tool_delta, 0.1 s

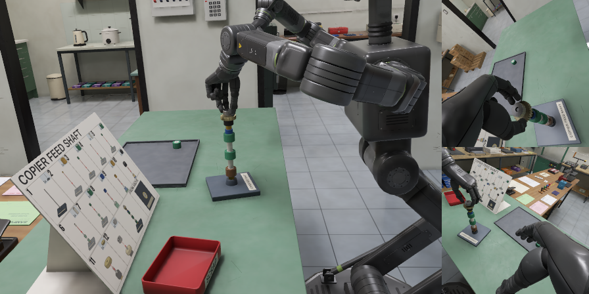R 106 202 1388, 13 91 -40, -95 0 -32, 96, tips 15 -12 123, 21 106 124, 4 106 125, -13 107 122, -28 104 102. L 4 294 1073, 0 100 -1, 44 0 -90, 34, tips 15 -22 124, 23 -72 125, 7 -72 126, -10 -40 66, -22 -39 59. Base. Camera 540, -2 35 94, 100 6 0

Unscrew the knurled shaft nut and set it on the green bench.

R500501500500500500500 L498500501500501554501t500500500m500500500r500500500l500500500 B500500500
